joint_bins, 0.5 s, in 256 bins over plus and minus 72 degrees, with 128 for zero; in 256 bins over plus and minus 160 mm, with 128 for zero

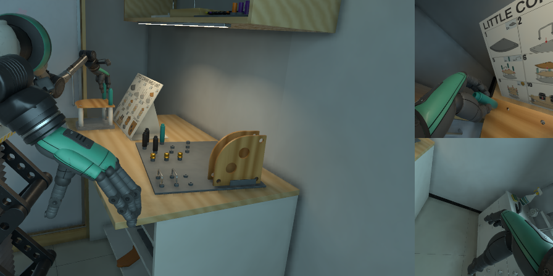R joints -4 54 42 103 64 -87 -12, 401 -548 1036, 0 0 -100, 100 0 0, 96, tips 15 -12 123, 21 106 124, 4 106 125, -13 107 122, -28 104 102. L joints 4 49 71 67 18 -73 -5, 195 862 974, 2 8 -100, -41 -91 -8, 13, tips 15 -32 124, 23 -60 125, 7 -61 125, -10 -43 56, -22 -42 51. Torso joints 301. Base. Camera 494 -1023 1303, 14 95 -29, 99 -12 8

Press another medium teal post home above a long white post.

128 128 128 128 128 128 128 255 128 128 128 128 128 128 128 128 128 128 128 128 128 128 128 128 129 128 128 128 126 128 0 126 141 135 129 121 131 128 122 131 127 127 128 128 128 128 128 128 128 128
